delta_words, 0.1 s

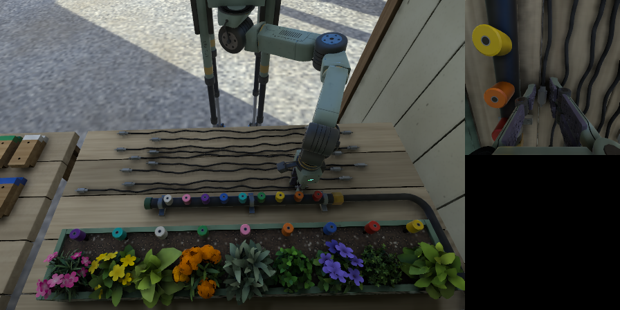R 197 697 342, 0 100 0, -7 0 100, 24. Base. Camera 716, -2 83 55, 100 2 0

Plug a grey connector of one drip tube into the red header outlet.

R right 0 close 24 B500500500
